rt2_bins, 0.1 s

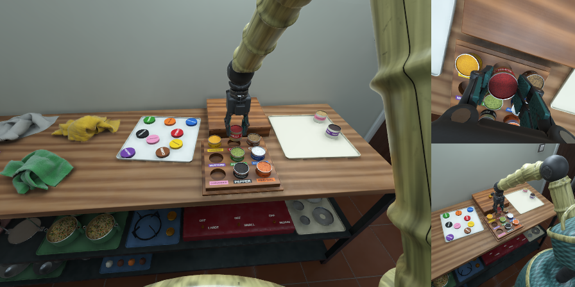R 747 -66 925, 0 -1 -100, 9 -100 1, 51. Base. Head 1 41. Camera 134 2 1382, 75 2 -66, 2 -100 0

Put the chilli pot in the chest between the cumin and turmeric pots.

0 128 129 122 128 128 128 161 128 128 128 128 128
